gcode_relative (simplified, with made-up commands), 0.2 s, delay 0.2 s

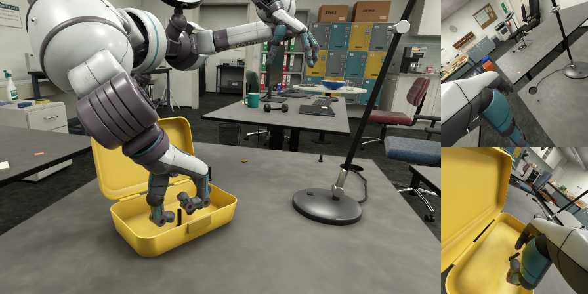R 639 -719 25, 0 0 -100, 39 92 0, 14, tips 24 34 133, 26 82 135, 8 54 93. L 687 -103 320, 0 0 -100, -100 0 0, 119, tips 22 14 152, 30 -130 154, 6 -130 154. Camera 903 -1134 321, -39 87 -29, 91 42 3

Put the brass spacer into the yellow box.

T1 G91 G1 X4.3 Y32.5 Z13.7 A-0.2 B0.1 C-6.3 S16.6
T2 G91 G1 X0.1 Y0.4 Z0.0
